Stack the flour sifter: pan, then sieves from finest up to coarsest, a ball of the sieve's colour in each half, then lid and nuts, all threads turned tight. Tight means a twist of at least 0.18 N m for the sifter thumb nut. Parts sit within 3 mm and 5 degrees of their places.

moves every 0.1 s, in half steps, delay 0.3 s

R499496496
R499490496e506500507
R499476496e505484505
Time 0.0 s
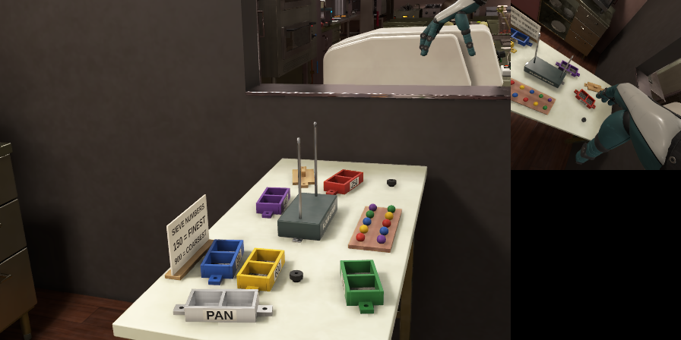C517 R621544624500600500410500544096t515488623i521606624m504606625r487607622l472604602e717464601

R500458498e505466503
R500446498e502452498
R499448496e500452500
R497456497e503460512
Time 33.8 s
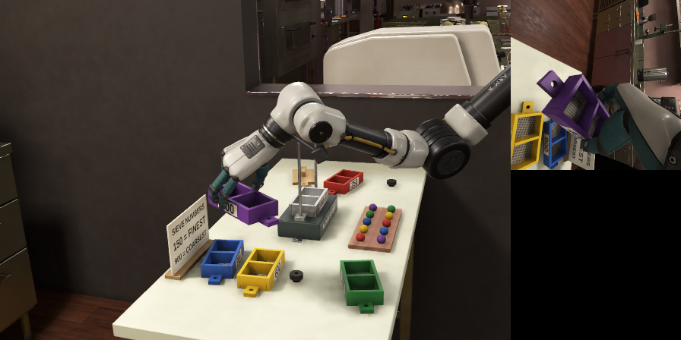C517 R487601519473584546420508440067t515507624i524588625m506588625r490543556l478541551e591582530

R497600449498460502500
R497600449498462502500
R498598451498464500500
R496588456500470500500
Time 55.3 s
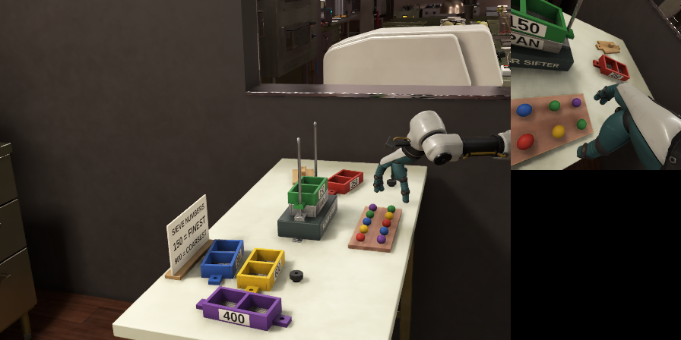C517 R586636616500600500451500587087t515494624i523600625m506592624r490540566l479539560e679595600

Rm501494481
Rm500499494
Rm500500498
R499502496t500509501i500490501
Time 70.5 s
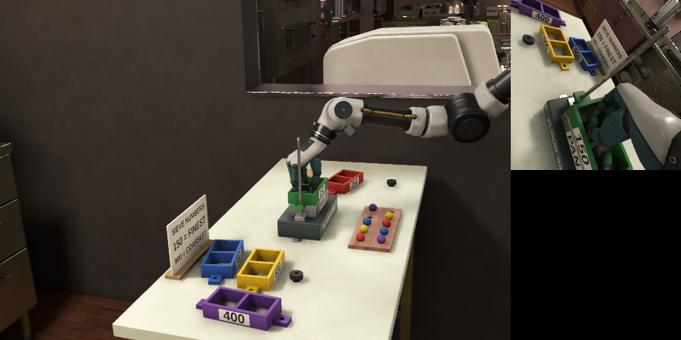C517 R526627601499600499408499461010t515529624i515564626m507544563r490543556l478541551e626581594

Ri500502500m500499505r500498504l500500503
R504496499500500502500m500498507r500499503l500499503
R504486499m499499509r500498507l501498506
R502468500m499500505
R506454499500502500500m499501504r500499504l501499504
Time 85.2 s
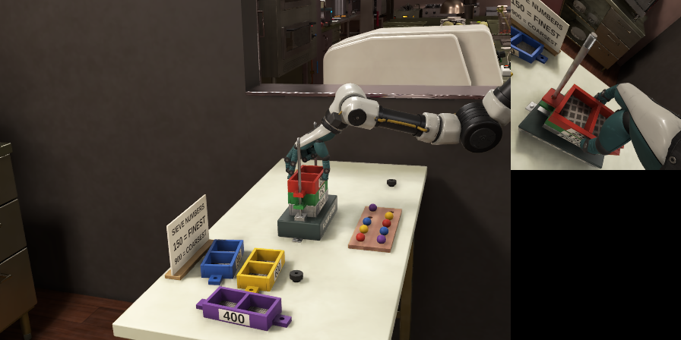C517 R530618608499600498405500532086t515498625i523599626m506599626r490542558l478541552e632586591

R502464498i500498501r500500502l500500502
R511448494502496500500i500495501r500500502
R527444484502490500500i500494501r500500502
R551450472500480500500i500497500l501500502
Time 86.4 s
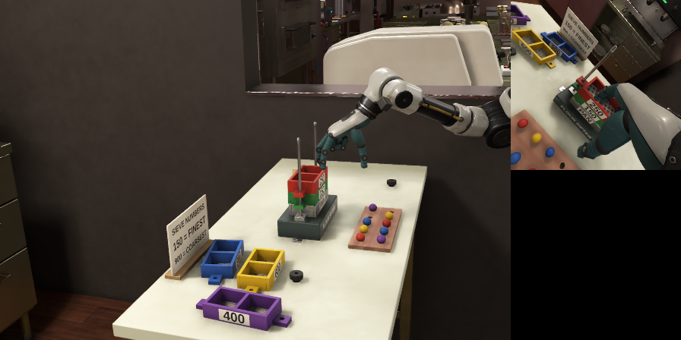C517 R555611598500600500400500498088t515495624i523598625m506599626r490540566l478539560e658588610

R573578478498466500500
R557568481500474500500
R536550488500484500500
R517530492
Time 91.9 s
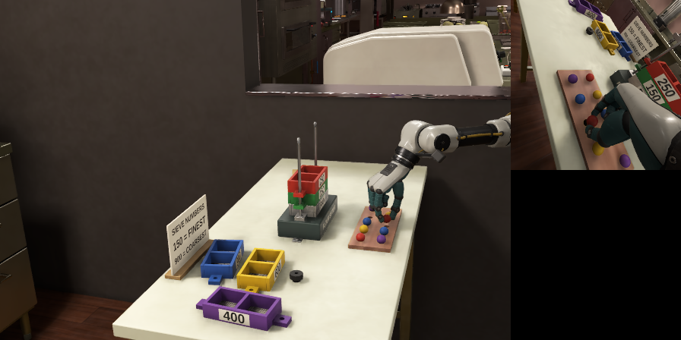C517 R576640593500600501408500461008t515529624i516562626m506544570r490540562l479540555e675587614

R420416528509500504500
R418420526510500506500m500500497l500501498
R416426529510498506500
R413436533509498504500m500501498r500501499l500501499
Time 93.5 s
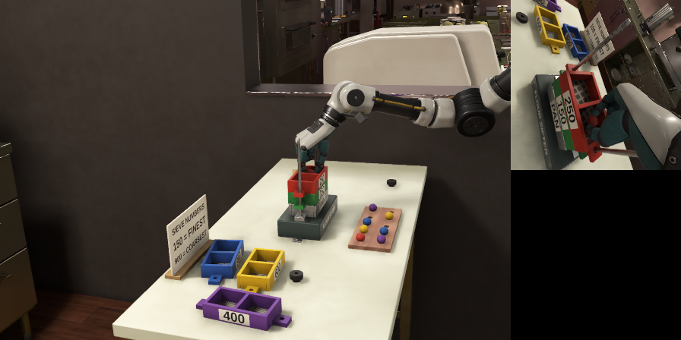C517 R532619616494599514408500460009t515529624i515562625m507546563r490542556l478542551e634580605

hold
hold
R503496497
R505494497
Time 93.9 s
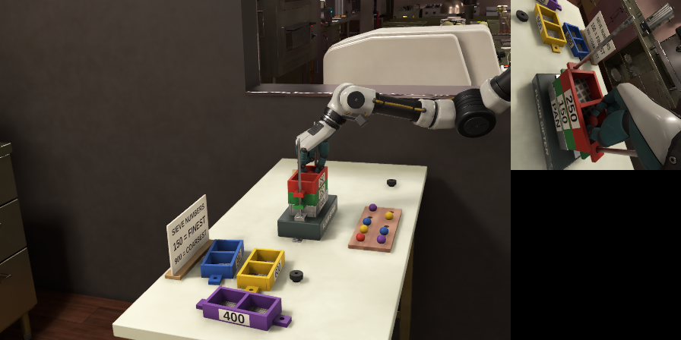C517 R532619616493599514408499460009t515529624i515562625m507546563r490542556l478542551e634580605

hold
R504496499
hold
hold
hold
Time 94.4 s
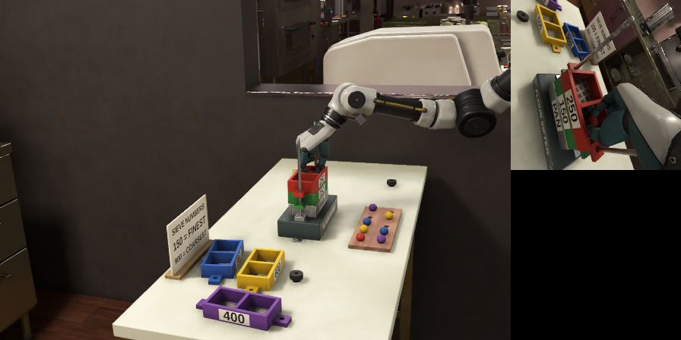C517 R532619616493599514408499460009t515530624i515562625m507546563r490542556l478542551e634580605

hold
hold
hold
hold
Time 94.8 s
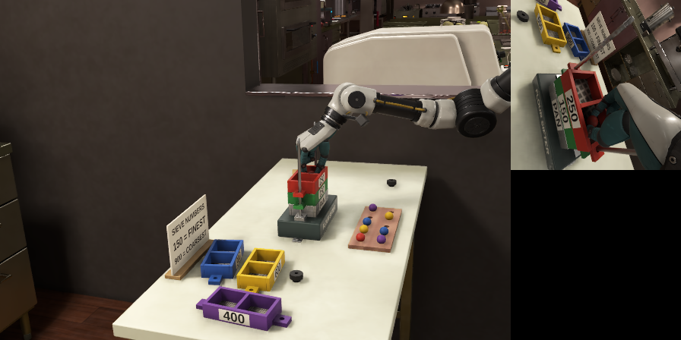C517 R532619616493599514408500460009t515530624i515562626m507546563r490542556l478542551e634580605

Rt501510497i501491497r500501500
Rt501504499i501496499
Rt500499500i500501500r500499500
Rt500497500i500502500r500499500
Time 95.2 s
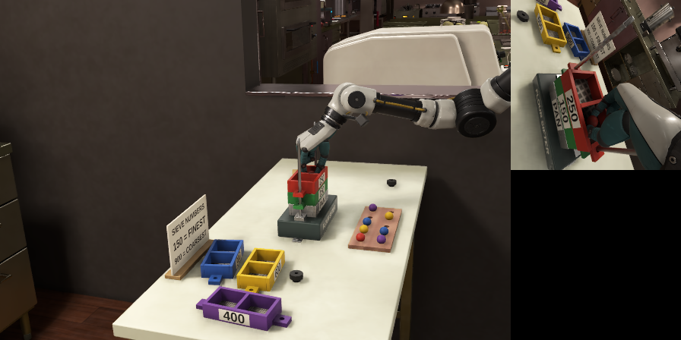C517 R532619616493599514408500460009t515530624i515562626m507546563r490542556l478542551e634580605

Rt500496500i499504500
Ri500503500
Rt501496500
Ri500502500
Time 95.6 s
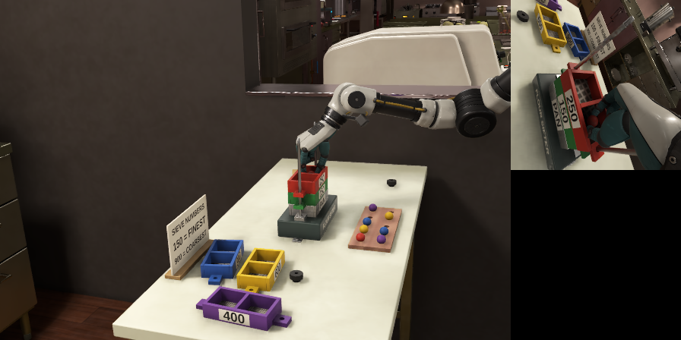C517 R532619616493599514408500460011t514528624i515564626m507546563r490542556l478542551e634580605

R502496498t501495501
R503482497i499502500
R503464497t501495501
R505450493
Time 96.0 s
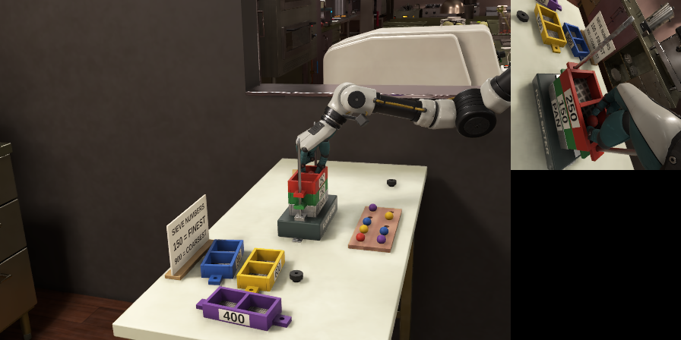C517 R532619616493599514408500460013t514527624i515565625m507546563r490542556l478542551e634580605

R507448484t500502500i500501500m500498503r500499502l501498502
R518454461m500499504r500499506l500499503
R533462435498500500500t500503500m500499507r500499506l501498506
R547484418496500499500m500500504r500500503l500500504
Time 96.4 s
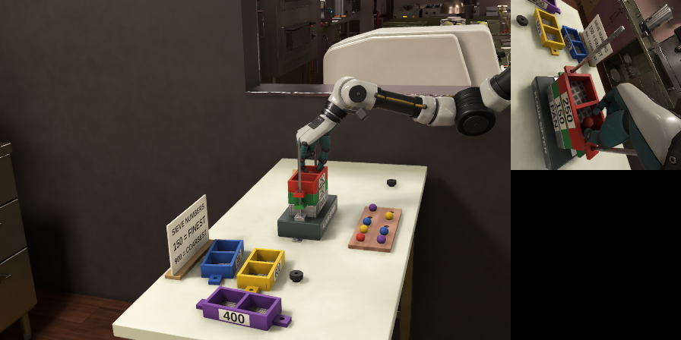C517 R532613615493599514408499460019t515523625i515567625m507546563r490542556l478542551e634579607

R557508416493502497500r500500502l500500502
R560538417490502494500m500500502r500500502l500500502
R557556424490500494500
R551568425490500494500r500500502
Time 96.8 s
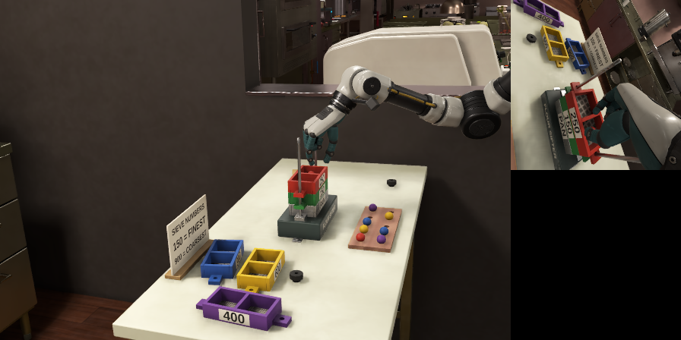C517 R539608602493599512408499460015t515526625i515568626m507544569r490541562l478540556e641585605

R547572426490500494500m499500502r500500502l500500501
R543574425489500496500
R539572426491500496500m500500502
R530560440493500497500m500500502l501499501
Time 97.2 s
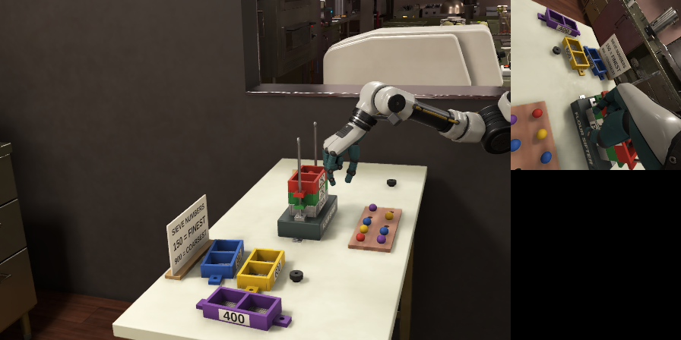C517 R550619587497600506408500461015t515526625i515568626m507544571r490541565l478540558e651594595

R520544459m500500502
R508524480
hold
hold
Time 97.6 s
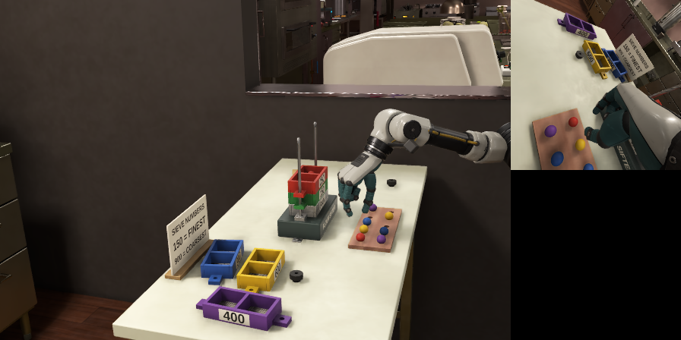C517 R557633574500600500408500461015t515526625i515568626m506543573r490541566l478539559e657599584

R502496498
hold
R502506498t500497500i500503500
R502526498
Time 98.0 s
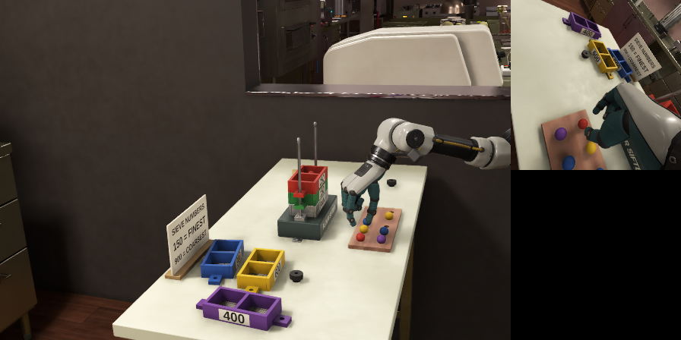C517 R558636572500600500408500461015t515526625i515568626m506543574r490540566l479539560e658600583

R502542498
R502546498
R500536500
R500520500
hold
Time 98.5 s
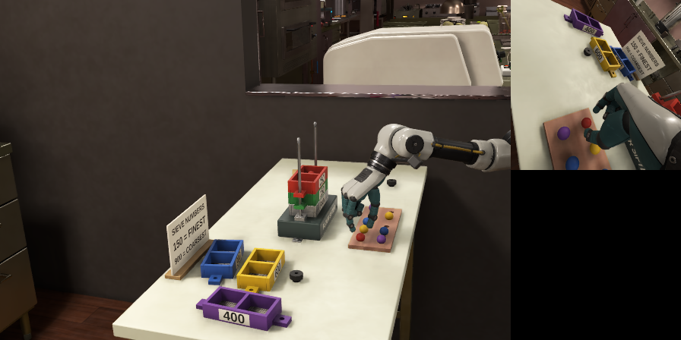C517 R558642572500600500408500461019t515523625i515571626m506543574r490540566l479539560e659600581

hold
hold
R502496498
Rt500506500i500496500
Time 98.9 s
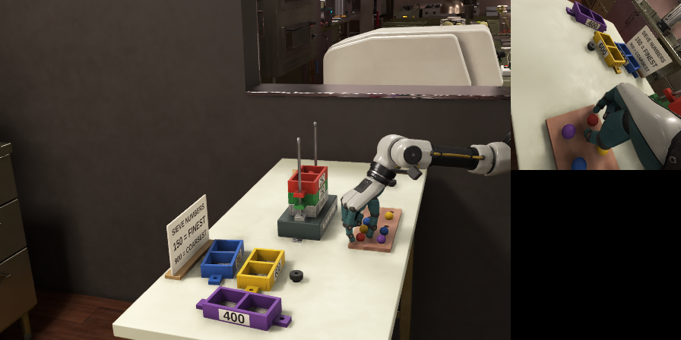C517 R558646572500600500408500461020t515523625i515571626m506543574r490540566l479539560e659600581

Rt500507500i500494500
Rt500507500i500494500
Rt500506500i500494500
Rt500505500i501494500
Rt500502499i500498499
Rt500506498i500494498l500500499
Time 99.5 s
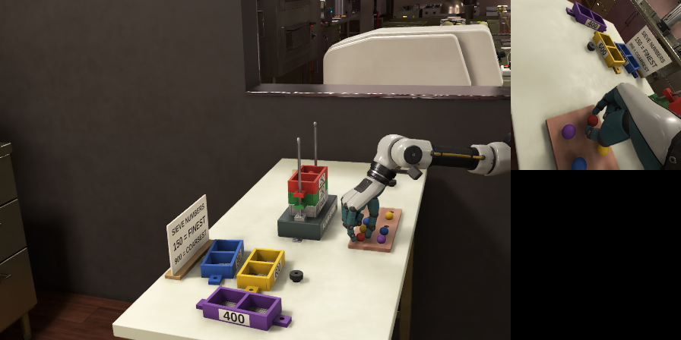C517 R558646572500600500408500461010t515529625i515566626m506543574r490540566l479539560e659600581

Rt501510497i501490497m500500497r500500497l500500498
Rt501513496i502488496l501500497
R500484500m500500497r500500497
R498468502500502498500m500500497r500500497l501501497
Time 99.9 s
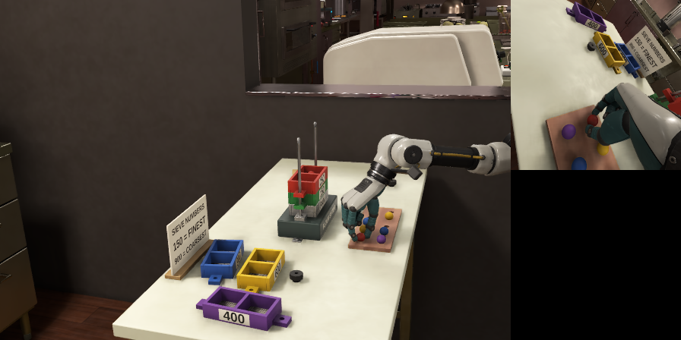C517 R558646572500600500408500461008t515530625i515564625m506544574r490540566l479539559e659600581

R491446514m500500497
R482428531500500500500m500500497r500500497l500500498
R473414547m500500497r500500497l500500498
R470408558
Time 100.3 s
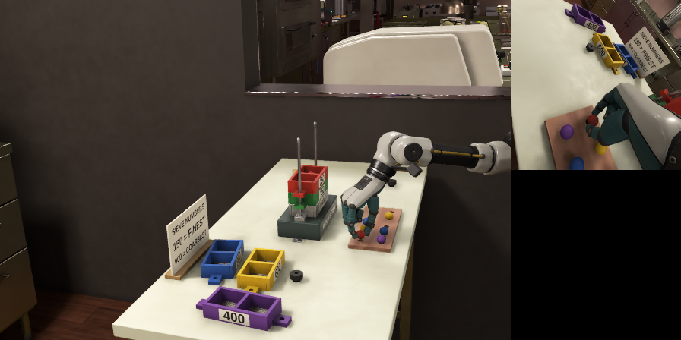C517 R557642572500600500408500461007t515531624i516563625m506544570r490540562l479539556e657600583

R468408567m500500497r500501497l500501498
R464410571498502502500
R457418573m500500497l500501498
R450426572
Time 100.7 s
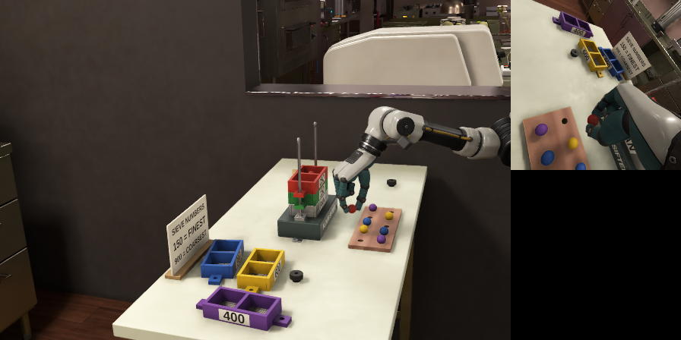C517 R552625583500600500408500461007t515531624i516563625m506544567r490540559l479540553e650593597

R442440562m500501498r500501499l500501499
R435460547
R429488524
R433512501500498502500r499501499
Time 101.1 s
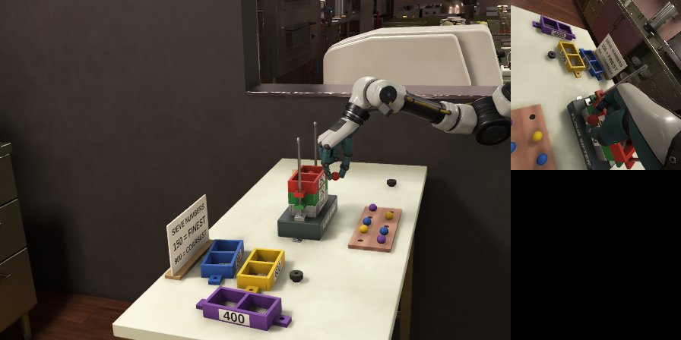C517 R543610598499600499407499462007t515531624i515563625m506544563r490541557l478541551e640582607

R452532488
R475544487
R494546493
R502540498
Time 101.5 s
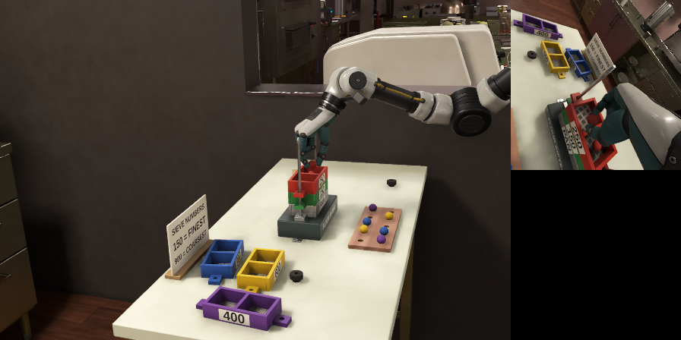C517 R529609602499600499408499461008t515531624i515564625m506545563r490542556l478541551e626578599

R503526497
hold
hold
hold
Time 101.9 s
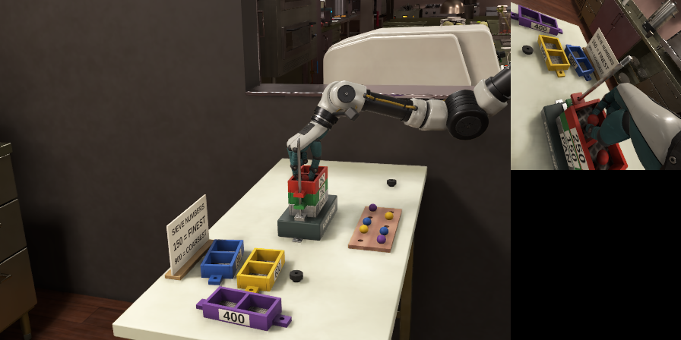C517 R527618601499600499408499461008t515531624i515564625m506545563r490543556l478541551e626580597

Rt501507498i501493498
Rt500501500i500499500
Rt500498500i500502500
Rt500497500i500503500
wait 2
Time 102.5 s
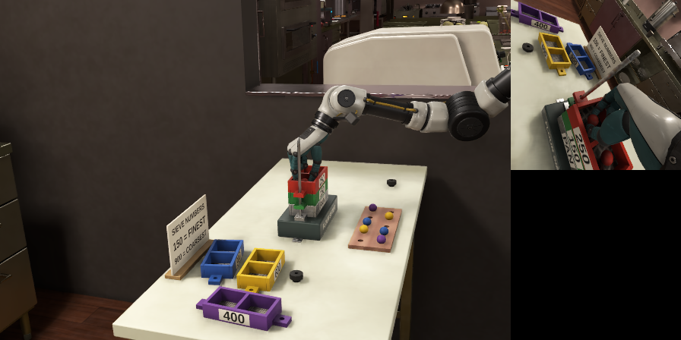C517 R527619601499600499408498461010t515530624i515565625m506545563r490543556l478541551e626580596

R502490500t500498500m500499505r500498503l501498502
R502472500m500498507r500498506l501498505
R504456499m500499509r500499505l500499504
R508450500500498500500m500500507r500500503l500499503
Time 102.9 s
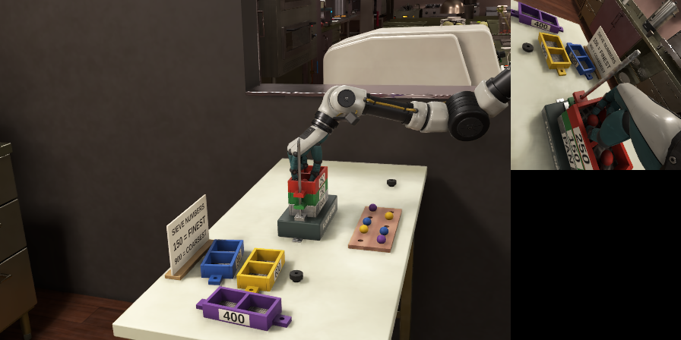C517 R527619601499600499408498461013t515528624i515567625m506545563r490542556l478541551e626580596

R519454504500494500500r500500502l500500502
R543464509500488500500r500500502
R562476503500482500500m500500501r500500502l501500502
R566490481500476498500r500500502
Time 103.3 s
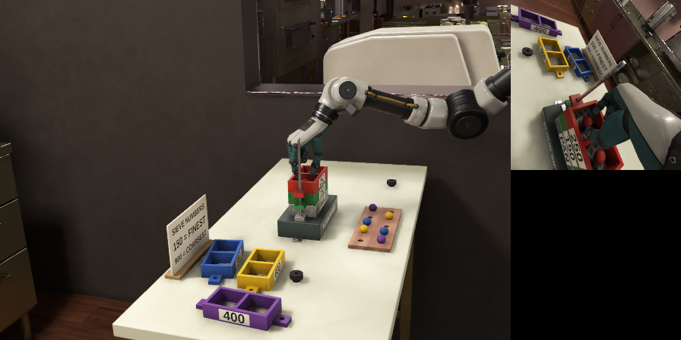C517 R527612601499600499408498460014t515527624i515567625m506543572r490541561l478539556e627579600

R554504455500472498500r500500502l501500502
R538518430502468498500r500500502
R524532415502464498500l500500502
R513544409500462498500l500500501
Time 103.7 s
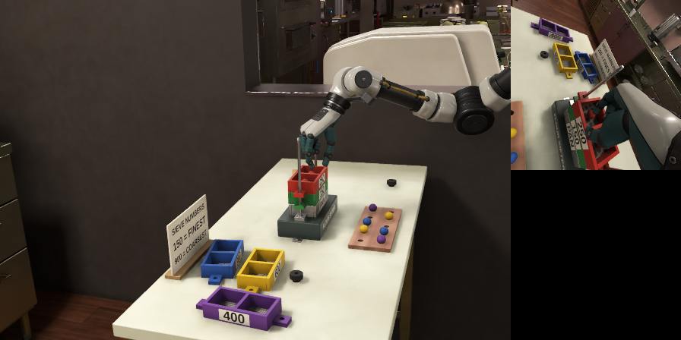C517 R538608600499600499414499448014t515527624i515567625m507543574r490541564l479539558e636580608

R507550419500466498500
R503542438500476500500
R502528461500486500500
R502512481
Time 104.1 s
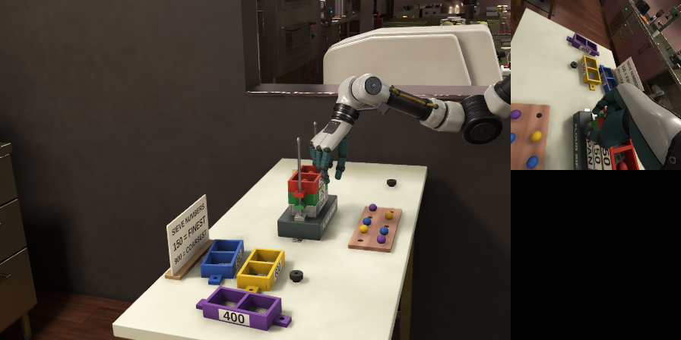C517 R543616584500600500430500429014t515527624i515567625m507543574r490541566l478539560e635586596

R503502495500498500500
hold
hold
hold
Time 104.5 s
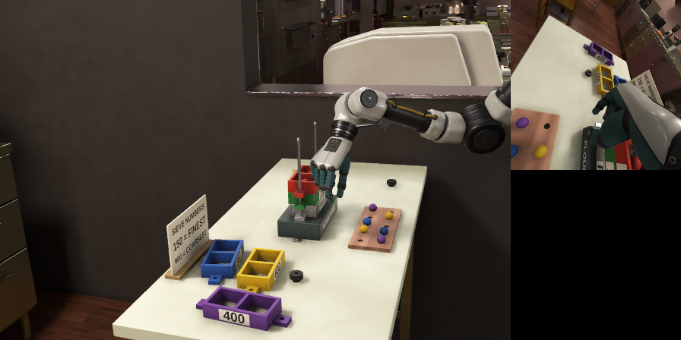C517 R543621577500600500436500423014t515527624i515567625m507543574r490541566l479539560e634587592

B504502503
R502496498 B512507510
B521513519
B529519527
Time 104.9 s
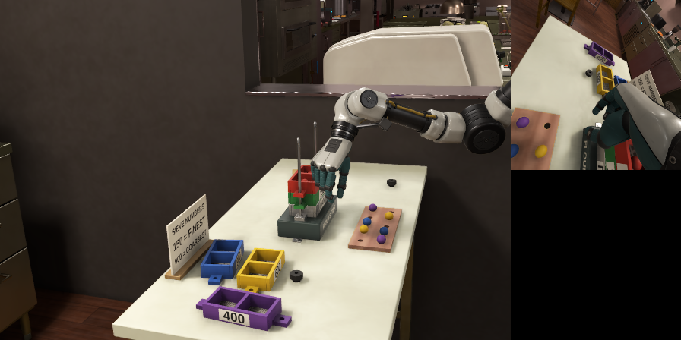C517 R543622577500600500437500423014t515527624i515567625m507543574r490541566l479539560e633587591

B536524533
B540526536
B543528539
B543528539
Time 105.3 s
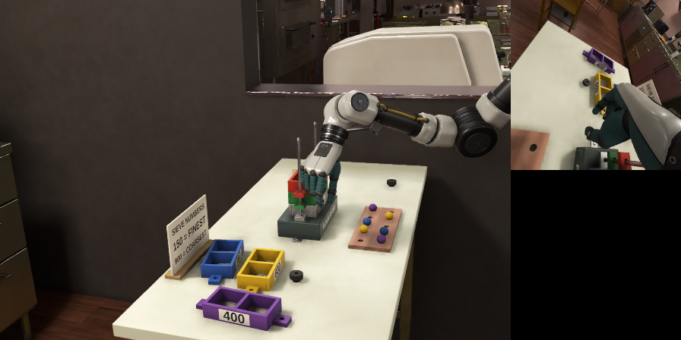C517 R531621560500600500442500419014t515527624i515567625m507543574r490541566l479539560e617587577

B539526536
B535523533
B529518527
B521513519
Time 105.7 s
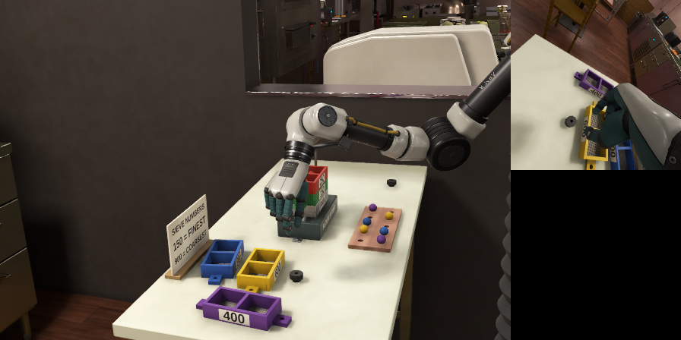C517 R510622526501600500452500413014t515527624i515567625m507543574r490541566l479539560e595587555

B511507511
hold
hold
hold
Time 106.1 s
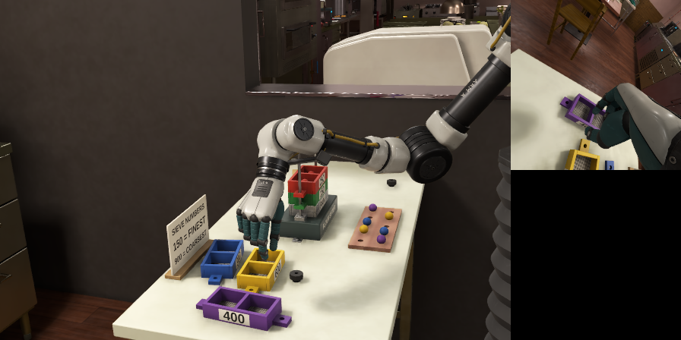C517 R500622504501600500458500409014t515527624i515567625m507543574r490541566l479539560e585587542

hold
hold
hold
hold
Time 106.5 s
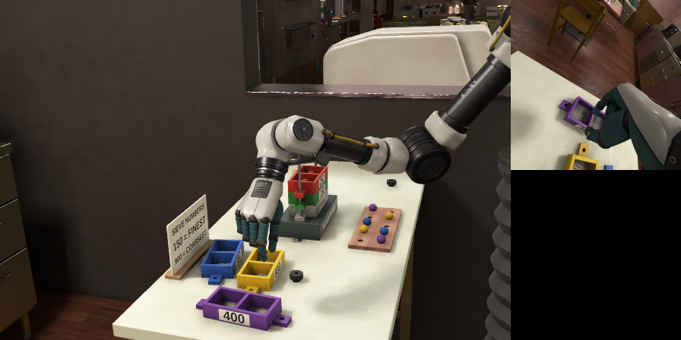C517 R501621505500600500458500409014t515527624i515567625m507543574r490541566l479539560e585587542

hold
hold
R486508491
R465522481
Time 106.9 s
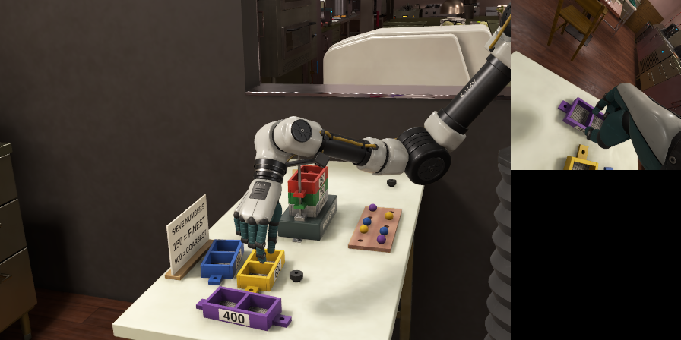C517 R500622504501600500458500409014t515527624i515567625m507543574r490541566l479539560e584587542

R446538471500498500500
R440550470500498502500
R454550475
R477540487
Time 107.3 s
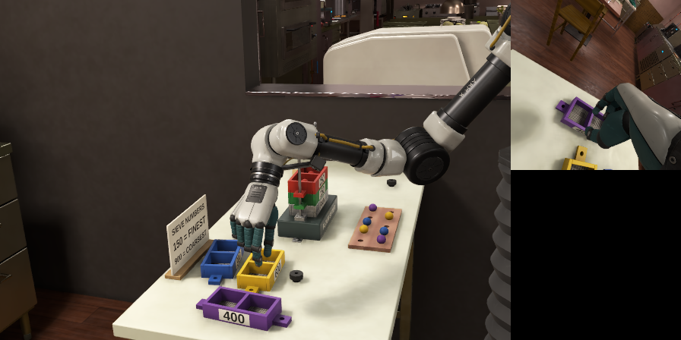C517 R496625502501600500458500409014t515527624i515567625m507543574r490541566l479539560e579585535

R495520495
hold
hold
hold
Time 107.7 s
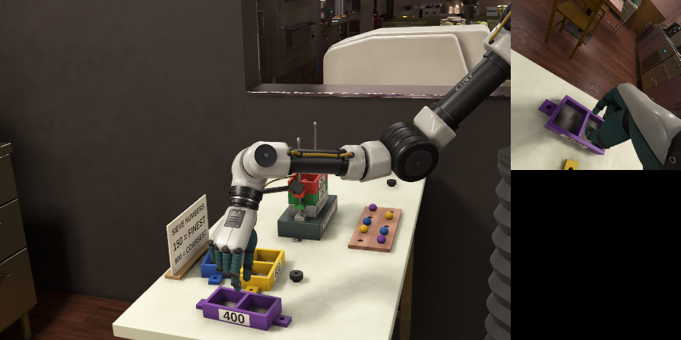C517 R487635498501600500459500409014t515527624i515567625m507543574r490541566l479539560e574580528

Rt500495501i500506502m499500505
Rt500484502i501517502m499504521
R502496500t500471501i504528501m498526543
Rt500468498i504530498m498550545
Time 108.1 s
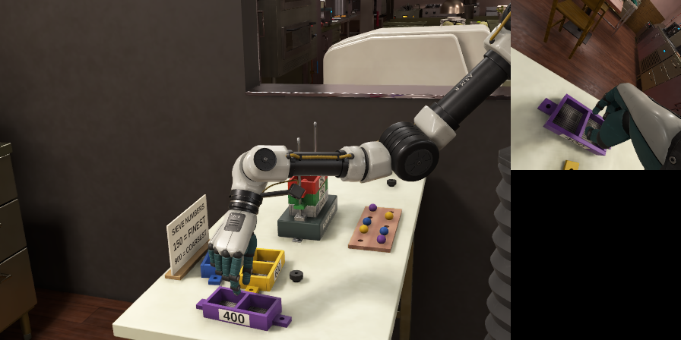C517 R488635498500600500459500409015t515526624i515569626m506543575r490541566l479539560e574581528

Rt500476497i506521497m500559529
Ri505511497m502537508
Rm502519500
hold
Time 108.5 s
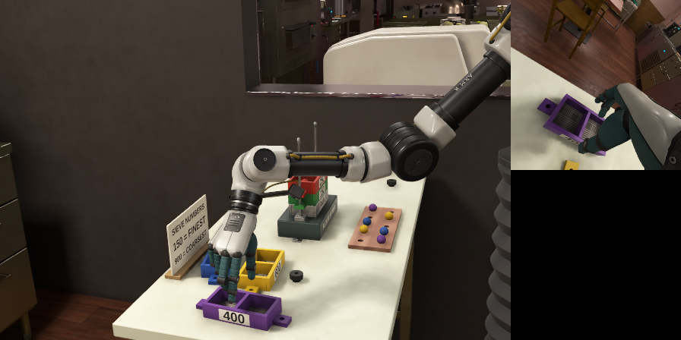C517 R487635498500600500459500409087t515493624i520602625m504588626r490541566l479539560e574581528

Ri501503499
Rt500504501i501500500m500498500
R502512500t500509501i501497500m500495500
R502534500t500509501i500497500
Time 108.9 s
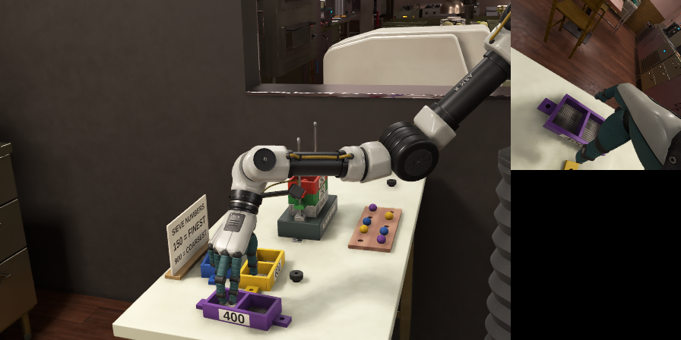C517 R487635498500600500459500409096t515488623i523602625m506606626r490541566l479539560e574581528

R503546497t500506500i500499499m500496499
R502542498t500505500i500502498m500496500
R502526498t500506500i500504498m500495500
R504510499t500506500i500509497m500494500
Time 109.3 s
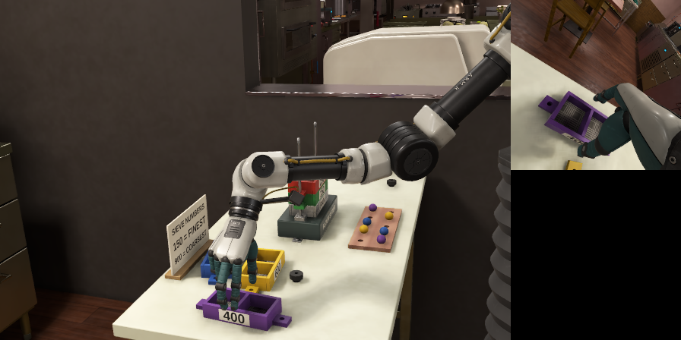C517 R487641498500600500459500409086t515498624i523596627m506601625r490541566l479539560e573580526

Rt500506500
Rt500506500m500495500
Rt500506500m500495500
Rt500505500m500495500
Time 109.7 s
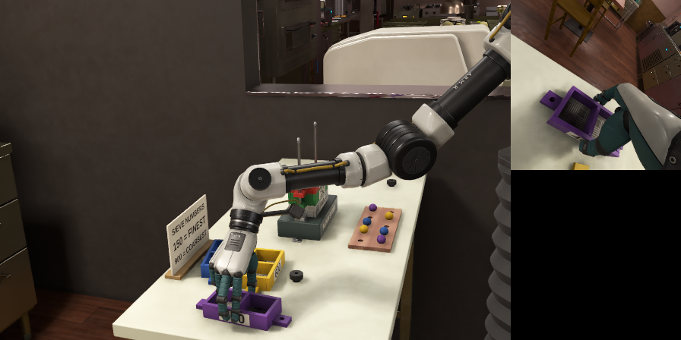C517 R487645498500600500459500409078t515504624i523598627m506595625r490541566l479539560e572579525

Rt500502500i501503499m500499500
Rt501514500i500497501m500493500r500500499l500500499
Rt501526497i500491502m500487499r500500497l501500497
Rt502532495i499488502m500483498
Rt501530495m500481498r500500497l501501497
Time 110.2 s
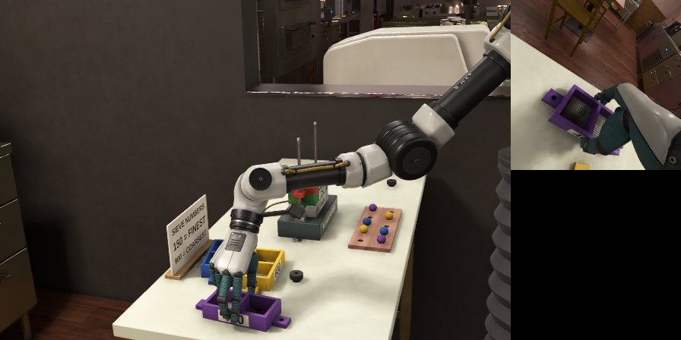C517 R487645498500600500459500409072t515508624i523599627m506592625r490541565l478539559e572579525

Rt501531494i500489501m500479497r500500497l501501497
Ri500490501
R502492500i500491501r500500497l500500498
R502478502500502500500l500500498
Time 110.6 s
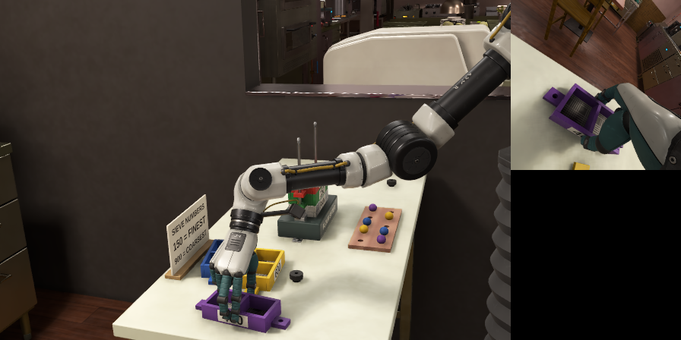C517 R487645498500600500459500409067t516511625i523594627m506592625r490541562l479540556e572579525

R500458508500506500500r500501497l500500498
R495432526500514502500
R489412543500522502500r500501498l500501498
R487402560500530500500
